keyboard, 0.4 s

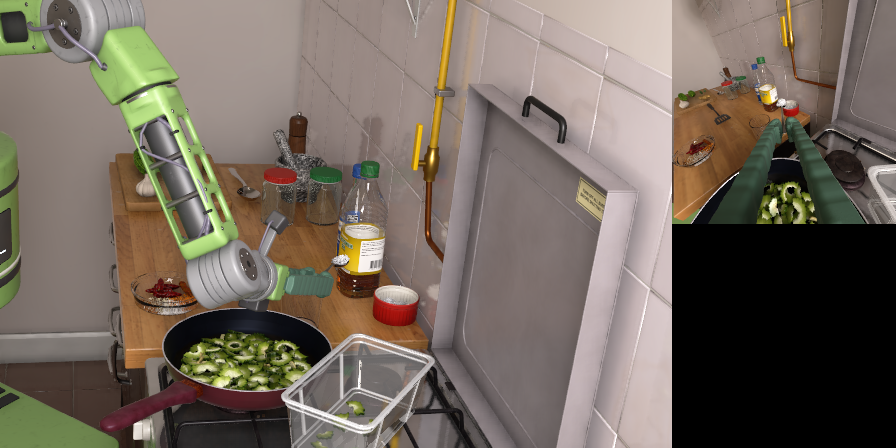R 27 711 1518, 39 39 83, 91 0 -42, 7. Camera 906, 3 37 93, 100 -9 0

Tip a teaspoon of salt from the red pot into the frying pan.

> a45 r11 s71 l1 x7
